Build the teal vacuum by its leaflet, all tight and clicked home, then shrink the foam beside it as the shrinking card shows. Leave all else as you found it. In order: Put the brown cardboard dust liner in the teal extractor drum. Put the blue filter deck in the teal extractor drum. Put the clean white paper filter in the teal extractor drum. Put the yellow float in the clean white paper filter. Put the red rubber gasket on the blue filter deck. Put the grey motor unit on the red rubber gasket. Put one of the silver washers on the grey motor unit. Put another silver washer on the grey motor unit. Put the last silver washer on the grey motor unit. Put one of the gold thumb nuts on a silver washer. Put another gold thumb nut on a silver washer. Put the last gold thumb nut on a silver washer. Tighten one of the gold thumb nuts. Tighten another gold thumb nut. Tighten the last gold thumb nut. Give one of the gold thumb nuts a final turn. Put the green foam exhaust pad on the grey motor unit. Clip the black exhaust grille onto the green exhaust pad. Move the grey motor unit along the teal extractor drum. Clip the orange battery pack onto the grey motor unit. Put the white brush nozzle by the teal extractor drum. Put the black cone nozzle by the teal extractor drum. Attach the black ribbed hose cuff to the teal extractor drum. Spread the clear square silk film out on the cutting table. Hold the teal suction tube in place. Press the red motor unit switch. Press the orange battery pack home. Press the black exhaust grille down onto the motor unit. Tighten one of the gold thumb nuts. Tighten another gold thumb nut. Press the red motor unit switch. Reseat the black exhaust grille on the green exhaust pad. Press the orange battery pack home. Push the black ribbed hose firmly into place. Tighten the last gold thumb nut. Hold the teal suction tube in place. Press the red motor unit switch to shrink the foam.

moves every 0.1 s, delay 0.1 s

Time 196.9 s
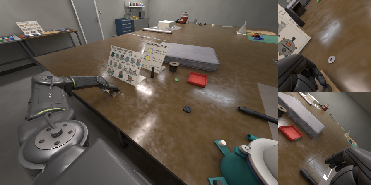C543 R642554277511597523540474588081t513490603i518589604m503590605r489590602l476588586e614536175 L448640394500600500421500438006t515475591i515449592m506464562r492467556l482467550e408561321 E536543

L500490499m500500497
L500486499t500496499r500500497
L500481498i500502500m500500497l500500498
L500477498t500500502i500500502m500500503r500500502l500500502
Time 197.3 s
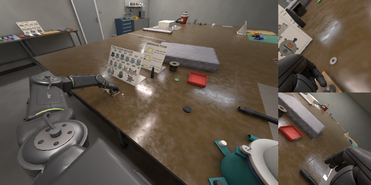C543 R642554277511597523540474588081t513490603i518589604m503590605r489590602l476588586e614536174 L448638394500600500421500438001t515472589i516452590m506464559r492467554l482467548e407560319 E536543

L500481499t500497502i500503502
Lt500496501i500503501
Lt500495500i501505500
Lt500495500
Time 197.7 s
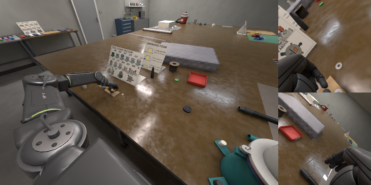C543 R642554277511597523540474588081t513490603i518589604m503590605r489590602l476588586e614536174 L448632394500600500421500438000t515469591i516455592m506464562r492467555l482467549e405558318 E536543

Lt500496500
Lt500499499i500502499
L500500499t500501499i500500499
L500502498t500507499i499494499
L500503498t499512501i498486500
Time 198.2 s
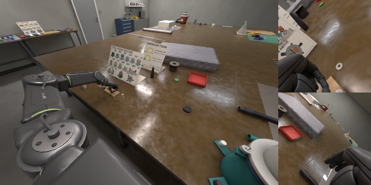C543 R642554277511597523540474588081t513490603i518589604m503590605r489590602l476588586e614536174 L448632394500600500421500438000t515467591i516457592m506464562r492467556l482467550e405558318 E536543

L500504498t499514501i498485500
L500504498
L500504498
L500504498t500501499
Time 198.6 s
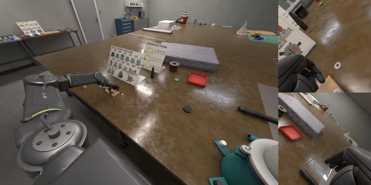C543 R642554277511597523540474588081t513490603i518589604m503590605r489590602l476588586e614536174 L448634394500600500421500438015t514480591i514442592m506464562r492467556l482467550e406558318 E536543

L500505498i500499500
L499505498
L499504498
L500506498
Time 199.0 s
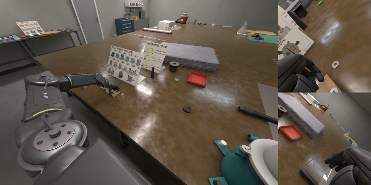C543 R642554277511597523540474588081t513490603i518589604m503590605r489590602l476588586e614536174 L448636393500600500421500438017t514481591i514440592m506464562r492467556l482467550e406559318 E536543

L500510498
L500512499
L500512499501500500500
L500508499
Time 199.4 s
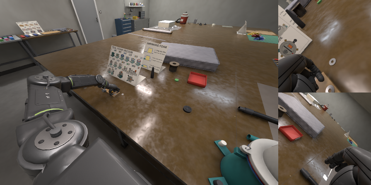C543 R642554277511597523540474588081t513490603i518589604m503590605r489590602l476588586e614536174 L448639393500600500421500438017t514481591i514440592m506464562r492467556l482467550e407560319 E536543

hold
hold
hold
hold
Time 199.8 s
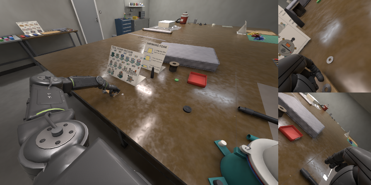C543 R642554277511597523540474588081t513490603i518589604m503590605r489590602l476588586e614536175 L448641393500600500421501438017t514481590i514440591m506464562r492467556l482467550e407560320 E536543

Lt501495500i500505500
hold
hold
Li500504501
Li500504501
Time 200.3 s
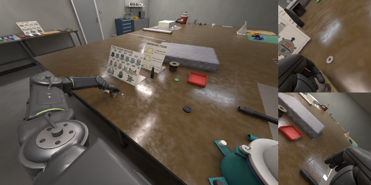C543 R642554277511597523540474588081t513490603i518589604m503590605r489590602l476588586e614536175 L448641393500600500421500438010t514477590i514444591m506464562r492467556l482467550e407560320 E536543

Lt500499500i500504501
Lt500497500i501505500
Lt500497500i501505500
Lt500496500i501505500
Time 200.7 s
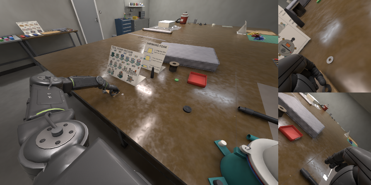C543 R642554277511597523540474588081t513490603i518589604m503590605r489590602l476588586e614536175 L448641393500600500421501438006t515475591i515449591m506464562r492467556l482467550e407560320 E536543

Lt500500499i500501499
Lt500497498i500504498m500500498r500500498l500500499
Lm500500497l500500498
Lt501496498r500500497
L499499499m500500497l501500498
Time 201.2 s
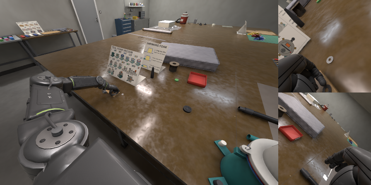C543 R642554277511597523540474588081t513490603i518589604m503590605r489590602l476588586e614536175 L448641393500600500421500438006t515475590i515450591m506464561r492467554l482467549e407560320 E536543

Lm500500497r500500498l501500498
Lt500496498r500500498
Lm500500497r500500498l500500498
hold
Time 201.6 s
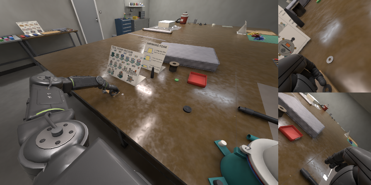C543 R642554277511597523540474588081t513490603i518589604m503590605r489590602l476588586e614536174 L448640393500600500421500438005t515475590i515450591m506464557r492467552l483467546e407560320 E536543

hold
L500499499m500499499r500499498l500499499
hold
L500498499
hold
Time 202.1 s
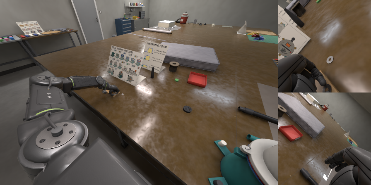C543 R642554277511597523540474588081t513490603i518589604m503590605r489590602l476588586e614536174 L448640393500600500421500438006t515475590i515450592m506463555r492466549l482466544e407560319 E536543

L500495499
L500492499
L500489499t499497499i501505498r500499499
L500487499
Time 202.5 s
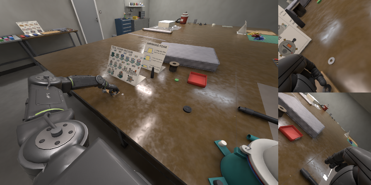C543 R642554277511597523540474588081t513490603i518589604m503590605r489590602l476588586e614536174 L448639393500600500421500438006t515475590i515450592m506463555r492466549l482466544e407560319 E536543

L500483499
L500480499
L499483499i501504498r500499500
Lt500498499i500503498m500500501r500500501
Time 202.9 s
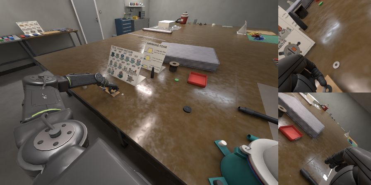C543 R642554277511597523540474588081t513490603i518589604m503590605r489590602l476588586e614536174 L448633393500600500421500438006t514475591i515450592m506463555r492465548l482466544e405558318 E536543

Ll500500501
L500499499m500500502r500500502
hold
hold
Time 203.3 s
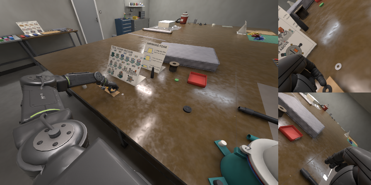C543 R642554277511597523540474588081t513490603i518589604m503590605r489590602l476588586e614536174 L448632393500600500421500438006t515475591i515450591m506463556r492465550l482466545e404558317 E536543

L523492498500503500500
L547485497500505500500
L566480496500508500500e518498518
L573480495500508500500e523497522
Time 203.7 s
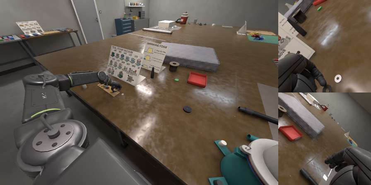C543 R642554277511597523540474588081t513490603i518589604m503590605r489590602l476588586e615536174 L457629393500600500419500441006t515475591i515450591m506463557r492465550l482466545e406558318 E536543

L574480493500507500500
L574481490500505500500
L573480487500504500500
L573480485500503499500
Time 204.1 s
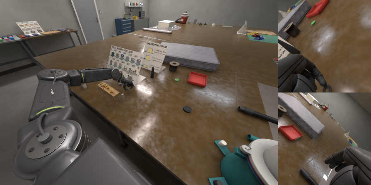C543 R642554277511597523540474588081t513490603i518589604m503590605r489590602l476588586e614536174 L482623391500600500415500448006t515475591i515450591m506463557r492465550l482466545e414557325 E536543

L572480482500503499500e534491521
L572480478e538490520
L570479473500503500500
L567479470
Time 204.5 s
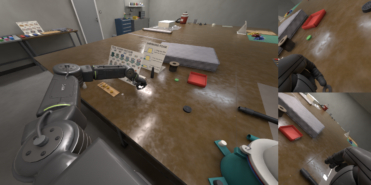C543 R642554277511597523540474588081t513490603i518589604m503590605r489590602l476588586e614536174 L507616384500600500413500450006t515475591i515450591m506463557r492465550l482466545e425555332 E536543

L566478467501502499500
L565479466501502499500t500497499
L565478465500502499500i501504498e548489512
L565478464500502500500t500496499m500500499r500500499e549486509
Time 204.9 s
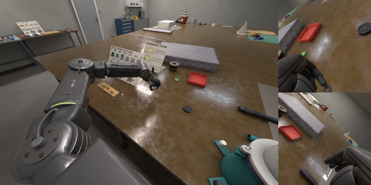C543 R642554277511597523540474588081t513490603i518589604m503590605r489590602l476588586e614536174 L530609374500600500412500453006t515475591i515450591m506463557r492465550l482466545e438552337 E536543

L562478460500502500500t500496498e551487507
L558478454500502500500t500495498l500500499e546486503
L552478449500502499500i500505498m500500499
L548479445500502499500r499500499
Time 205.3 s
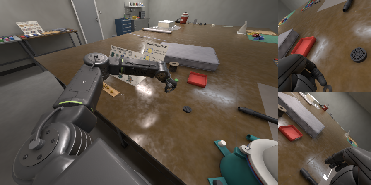C543 R642554277511597523540474588081t513490603i518589604m503590605r489590602l476588586e614536174 L551602360500600500411499455006t515475591i515450591m506463556r492465549l482466545e455547340 E536543

L546478443500502499500i501505498m500500499
L546479442e547486493
L545478441500502500500e551484489
L543479440e550484486
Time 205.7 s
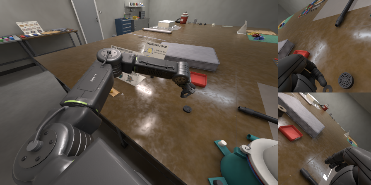C543 R642554277511597523540474588081t513490603i518589604m503590605r489590602l476588586e614536174 L568595340500600500410500456006t514475591i515450592m506463555r491465549l482466544e470543339 E536543

L539479438500502500500e548485483
L535479435e547485480
L530480433e546485477
L527480431500501499500e543485475
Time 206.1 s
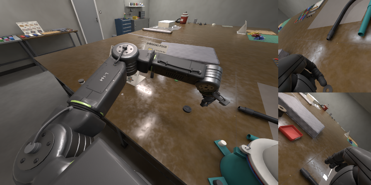C543 R642554277510597523540474588081t513490603i518589604m503590605r489590602l476588586e614536174 L582588319499600500409500458006t514475591i515450592m506463555r491465549l482466544e486537334 E536543

L525480430499502499500e542486472
L523481429e542486468
L520482428
L517486430500501500500
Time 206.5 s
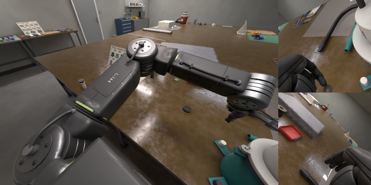C543 R642554277510597523540474588081t513490603i518589604m503590605r489590602l476588586e614536174 L592580292500600500409500459006t514475591i515450592m506463555r491465549l482466544e504530321 E536543

L511505444
L506524462
L502525481
L500515492e507513498
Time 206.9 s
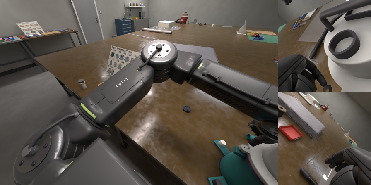C543 R642554277510597524540474588081t513490603i518589604m503590605r489590602l476588586e613536175 L595584278499600500408499460006t514475591i515450592m506463555r491465549l482466544e512530315 E536543

hold
hold
hold
hold
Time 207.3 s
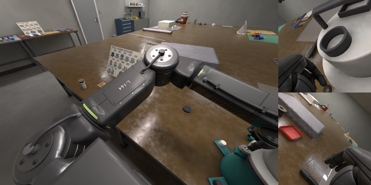C543 R642554277511597523540474588081t513490603i518589604m503590605r489590602l476588586e614536175 L595586276500600500408500460006t514475591i515450592m506463555r491465549l482466544e514533314 E536543

hold
hold
L497499502
hold
hold
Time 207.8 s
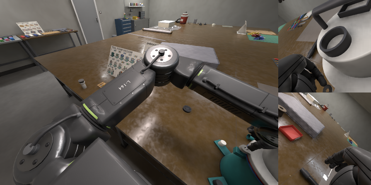C543 R642554277510597523540474588081t513490603i518589604m503590605r489590602l476588586e614536175 L595586276500600500408500460006t514475591i515450592m506463555r491465549l482466544e514533314 E536543

hold
hold
E492500
E469500
E436500
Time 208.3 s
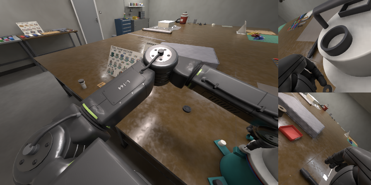C543 R641554278510597524539474588081t513490603i518589604m503590605r489590602l476588586e614536175 L595586277500600500409500459006t514475591i515450592m506463555r491465549l482466544e513533314 E536543

E405500
E384500
E379500
E391500
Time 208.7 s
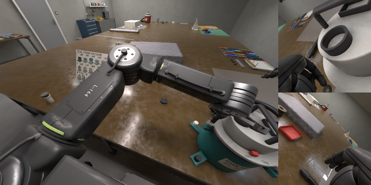C543 R616554323502597526507474596081t513490603i518589604m503590605r489590602l476588586e625536218 L573586307500600500428500431006t514475591i515450592m506463555r491465549l482466544e483533314 E516543

Lt501494498 E419500
hold
hold
hold
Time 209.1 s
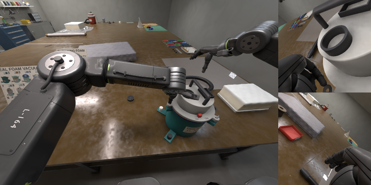C543 R571554361492597524469474592081t513490603i518589604m503590605r489590602l476588586e620536267 L537586329500600500460500408006t515475591i515450592m506463555r491465549l482466544e452533301 E493543

hold
hold
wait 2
L500504498497500503500
L500508497494500506500
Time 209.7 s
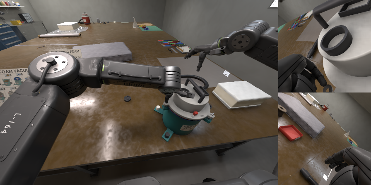C543 R568554363491597524467474591081t513490603i518589604m503590605r489590602l476588586e619536270 L535586330500600500462500407006t515475591i515450592m506463555r491465549l482466544e450533300 E492543

L500509497494500506500
L500508498496500504500
L499506498498500502500
L499506499
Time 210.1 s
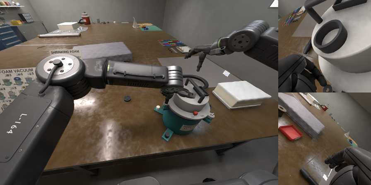C543 R568554363491597524467474591081t513490603i518589604m503590605r489590602l476588586e619536270 L535589329494600494463492408006t515475591i515450592m506463555r491465549l482466544e453534300 E492543

L499505499
L499505499
hold
hold
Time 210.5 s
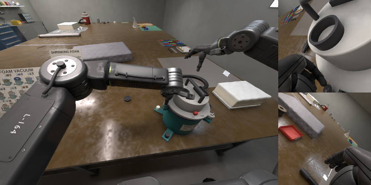C543 R568554363491597524467474591081t513490603i518589604m503590605r489590602l476588586e619536270 L535591329493599493463491408006t515475591i515450592m506463555r491465549l482466544e454536300 E492543

hold
hold
Lt500497499i500502499
Lt500501500i500501500
L499500499i500499500
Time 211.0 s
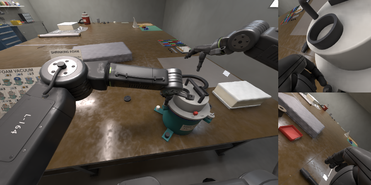C543 R568554363491597524467474591081t513490603i518589604m503590605r489590602l476588586e619536270 L535591329493599493463491408006t515475591i515450592m506463555r491465549l482466544e453536300 E492543

Lt500502500i500498500
Lt500503500i500497500
Lt499507500i499491500m500501503r500500502l500500501
Li499491500m500500505r500500503l500500503
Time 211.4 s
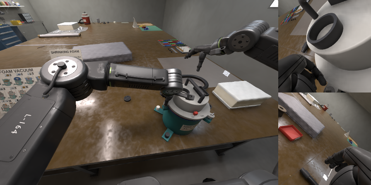C543 R568554363491597524467474591081t513490603i518589604m503590605r489590602l476588586e619536270 L535592329493599493463491408009t515477591i515448592m506463555r491465549l482466544e453536300 E492543

Lt500503500m500501506r500500503
Lm499500505r500500503
Ll500500501
Lt500500499l500500501
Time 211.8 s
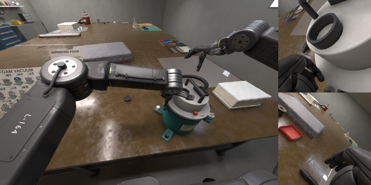C543 R568554363491597524467474591081t513490603i518589604m503590605r489590602l476588586e619536270 L535592329493599493463491408017t514482591i514440592m505464561r491465553l481466547e453536300 E492543

Lr500500502l500500501
L499500498
Ll501500501
L499497499r500501501
L499491499
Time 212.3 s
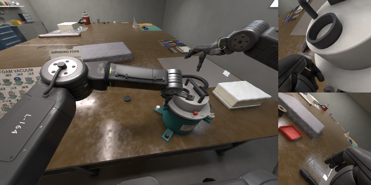C543 R568554363491597524467474591081t513490603i518589604m503590605r489590602l476588586e619536270 L535592329493599493463491408017t514482590i514440592m505464562r491465555l482466549e453536300 E492543

L499483498502500498500l500501501
L498475497506500494500
L498476497507500493500
L498484498506500495500
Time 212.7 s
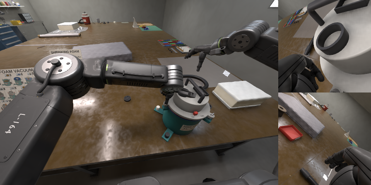C543 R568554363491597524467474591081t513490603i518589604m503590605r489590602l476588586e619536270 L535586329497600497462496407017t514482590i514440592m505464562r491466555l482467550e452534300 E492543

hold
Ll501500500
hold
hold
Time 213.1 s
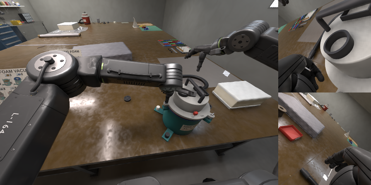C543 R568554363491597524467474591081t513490603i518589604m503590605r489590602l476588586e619536270 L535583329500600500463500407017t514482590i514440592m505464562r491466555l482467550e450532300 E492543

L484489497500497500500e489488497
L467482497500494500500e476471490
L447487496500489500500e463461484
L434500495500486500500e454470484
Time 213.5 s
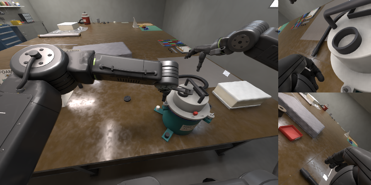C543 R567554363491597524467474591081t513490603i518589604m503590605r489590602l476588586e619536270 L528580329500600500466500406017t514482590i514440592m505464562r491466555l482467550e446528298 E492543

L426510495499485500500e448484486
L423515495499484500500e447488484
L423517495499484501500e449488480
L423516494499484501500e450493478
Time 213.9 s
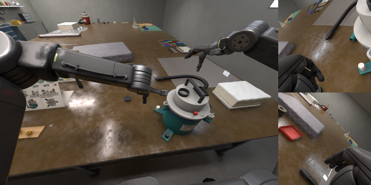C543 R568554363491597524467474591081t513490603i518589604m503590605r489590602l476588586e619536270 L504583328501600501483501401017t514482590i514440592m505464562r491466555l482467550e429520293 E492543

L423516494499484501500e449501477
L423516494500484501500e447507476
L423517494500484501500e448511473
L423517495500483501500e449515471
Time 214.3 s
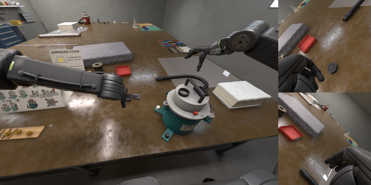C543 R568554363491597524467474591081t513490603i518589604m503590605r489590602l476588586e619536270 L479589327500600501502501400017t514482590i514440592m505464562r491466555l482467550e411519285 E492543

L423517494499483501500e451516467
L423517494499484501500e452518463
L423517494499484501500e455520460
L423517494500484500500e458526457
